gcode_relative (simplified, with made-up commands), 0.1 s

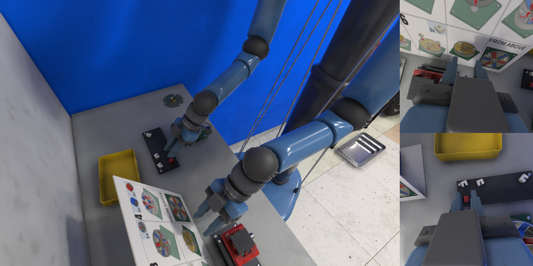R 585 -29 74, 62 3 -79, 6 -100 1, 22. L 592 261 125, 61 6 -79, 9 -100 -1, 40. Base. Camera 681 405 681, -29 -58 -76, -90 43 1

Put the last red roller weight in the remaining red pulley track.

T1 G91 G1 X1.1 Y1.3 Z-7.0 A0.0 B-0.2 C-0.6 S21.9
